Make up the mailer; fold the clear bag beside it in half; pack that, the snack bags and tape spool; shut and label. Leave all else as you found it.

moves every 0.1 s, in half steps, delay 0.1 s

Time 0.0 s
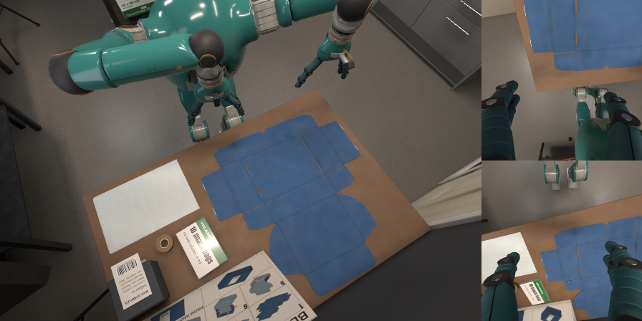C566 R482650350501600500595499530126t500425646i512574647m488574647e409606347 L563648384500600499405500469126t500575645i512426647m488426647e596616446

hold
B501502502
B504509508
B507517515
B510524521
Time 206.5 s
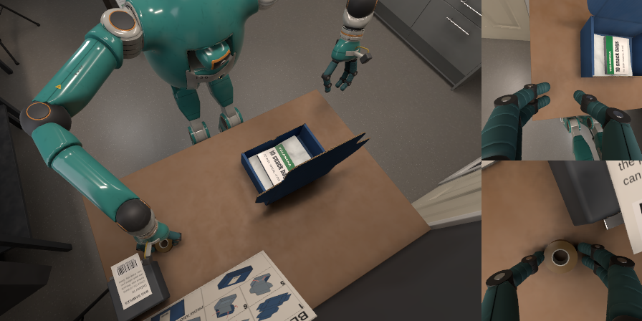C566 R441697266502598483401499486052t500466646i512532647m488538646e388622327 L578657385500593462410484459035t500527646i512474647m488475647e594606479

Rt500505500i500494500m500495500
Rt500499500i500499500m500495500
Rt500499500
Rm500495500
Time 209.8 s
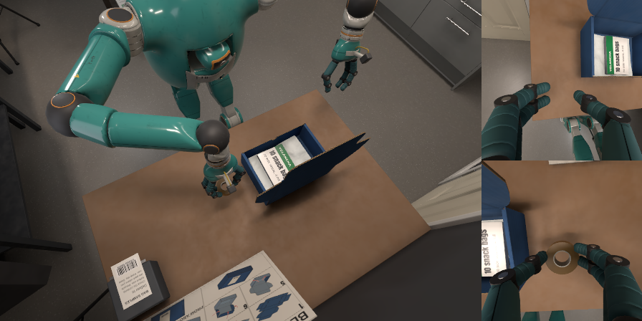C566 R492672304508598485411500454040t500470645i512526646m488529647e411611323 L578657385500593463410484459035t500527646i512474647m488475647e594606479

R595506555
R595504555
R593504554
R593506554
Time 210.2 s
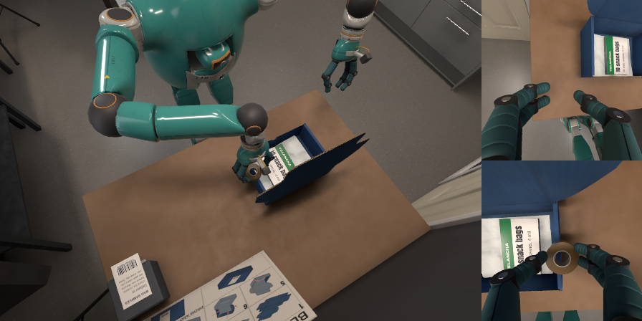C566 R512673316508599485411500454040t500470645i512526646m488529647e431613324 L578657385500593463410484459035t500527646i512474647m488475647e594606479

R593510554e594500534
R586522550e588508536
R557556534
R525586515
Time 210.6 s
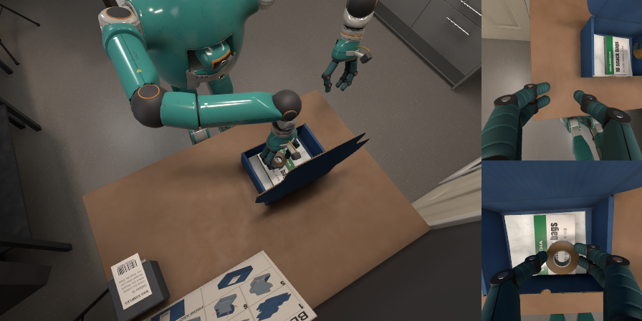C566 R532677327508599485411500454040t500470645i512526646m488529647e451614331 L578658385500593462410484459035t500527646i512474647m488475647e594606479

R508574502
R500550500
R499524502
R499508502
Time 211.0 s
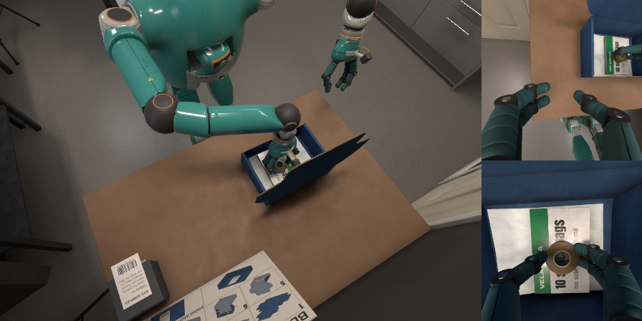C566 R534691328508598485411500454040t500470645i512526646m488529647e455622332 L578657385500593462410484459035t500527646i512474647m488475647e594606479

hold
hold
hold
Rt500510498i500493499m500492499
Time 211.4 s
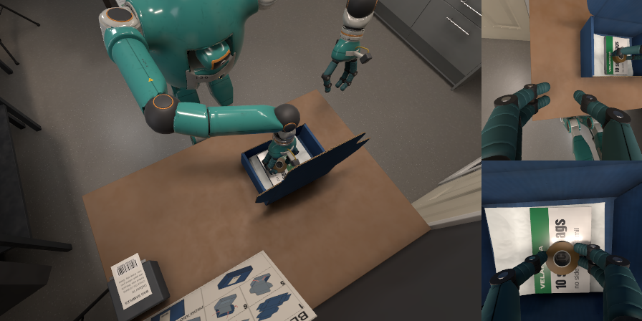C566 R534691328508598485411500454040t500470645i512526646m488529647e455623332 L578657385500593462410484459035t500527646i512474647m488475647e594606479

Rt500503500i500498500m500498500
Rt500499500i500501500m500501500
Rt500498500i500502500m500502500
Rt500497500i500503500m500503500
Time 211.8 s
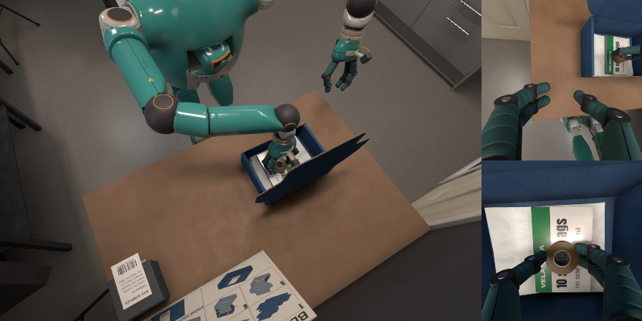C566 R534692328508598485411500454043t500469646i512527647m488531647e455623332 L578658385500593462410484459035t500527646i512474647m488475647e594606479

Rt500496500i500505500m500505500
Rt500488500i500514500m500513500
Rt500490500m500515500
Rm500514499
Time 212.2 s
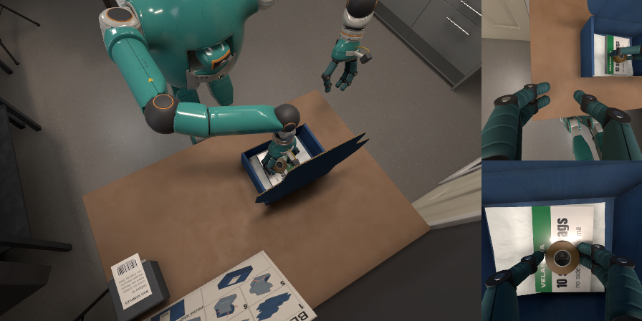C566 R534692328508598485411500454059t500461646i512536647m488538647e455623332 L578657385500593462410484459035t500527646i512474647m488475647e594606479

Rm500509499
Rm500502500
Rm500495501
R500490500
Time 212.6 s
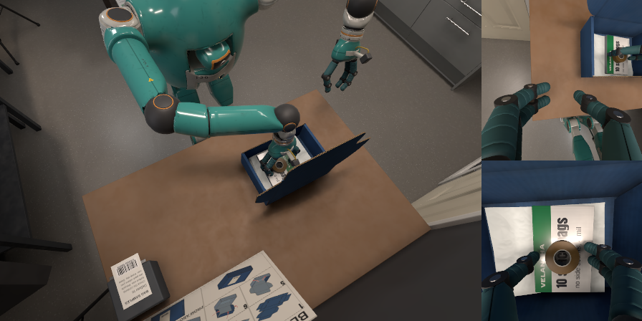C566 R534692328508598485411500454071t500457646i512542647m488548646e455623332 L578657385500593462410484459035t500527646i512474647m488475647e594606479

R496460499m500495500
R494432500
R492420500
R492428500
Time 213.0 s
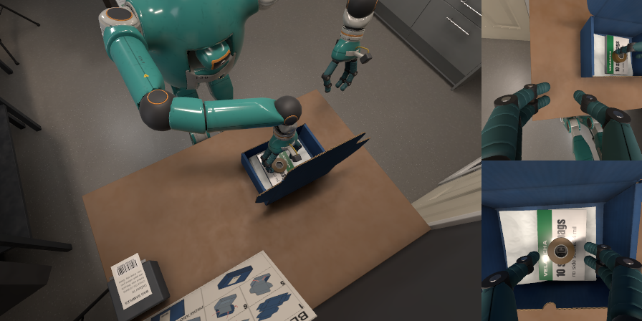C566 R533681328509598485411500454068t500457646i512542647m488542647e454619332 L578657385500593462410484459035t500527646i512474647m488475647e594606479

R498456501
R500486500499500502500
hold
hold
